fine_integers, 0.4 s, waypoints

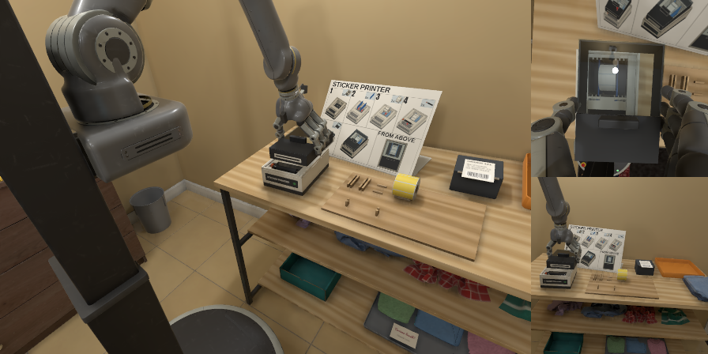R 587 -32 162, 30 5 -95, 14 -99 -1, 133, tips 0 -79 177, 30 77 178, 0 77 178, -30 77 178. Base. Camera -122 -580 572, 59 62 -52, 67 -73 -11
58683,-3164,16218,-30713,-2101,-4703,13337,0,-7948,17661,3034,7728,17848,0,7719,17824,-3034,7728,17843,0,0,0

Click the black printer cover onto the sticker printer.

58709,118,14511,-30686,-2179,-4694,11868,0,-4065,17955,3034,5613,18148,0,5501,18127,-3034,5615,18142,22,0,0
